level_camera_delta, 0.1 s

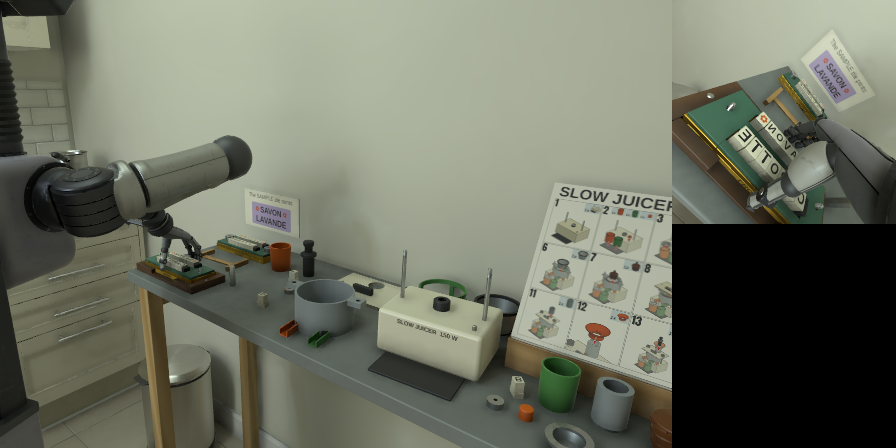R -408 452 1174, -1 100 2, 59 0 80, 81, tips 13 -8 104, 17 89 104, 3 87 106, -10 88 102. Base. Camera 1331, 1 28 96, 100 -2 0

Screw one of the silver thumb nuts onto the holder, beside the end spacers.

R500495500t500500501i500500501m500500500r500500500 B500500500
